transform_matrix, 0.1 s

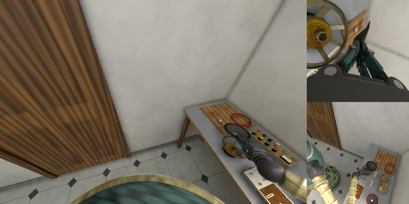R 611 -455 161, 92 -3 -39, 39 -1 92, 5. Base. Camera 132 19 777, 74 18 -65, 24 -97 0
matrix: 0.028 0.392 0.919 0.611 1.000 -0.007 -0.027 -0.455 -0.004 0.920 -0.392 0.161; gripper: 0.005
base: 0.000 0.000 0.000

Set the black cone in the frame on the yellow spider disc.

matrix: 0.038 0.390 0.920 0.561 0.999 -0.013 -0.036 -0.451 -0.002 0.921 -0.391 0.149; gripper: 0.000
